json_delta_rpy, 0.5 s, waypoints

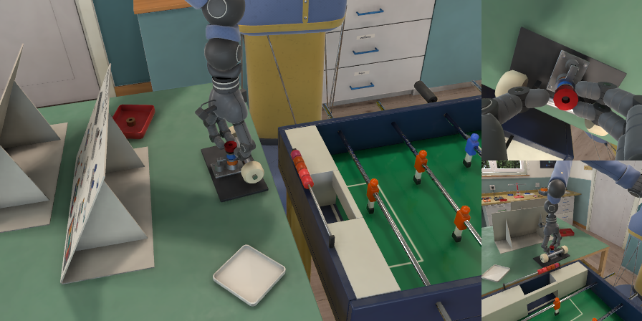R 755 -170 829, 1 0 -100, -80 -60 0, 32, tips 0 -28 159, 15 26 160, -15 26 160. Base. Camera 1699 -80 1576, -77 -6 -64, -2 100 -6

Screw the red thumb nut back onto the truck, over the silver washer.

{"arm": {"position": {"x": -2.5, "y": 1.4, "z": 0.3}, "rotation": {"roll": -0.2, "pitch": -0.3, "yaw": 58.3}, "thumb": {"thumb_x": 0.0, "thumb_y": -0.2, "thumb_z": -0.9}, "index": {"index_x": 0.0, "index_y": -0.8, "index_z": -0.2}, "middle": {"middle_x": 0.0, "middle_y": -0.3, "middle_z": -0.5}}, "base": {"forward": 0.1, "left": 0.2, "turn_left": 0.0}}
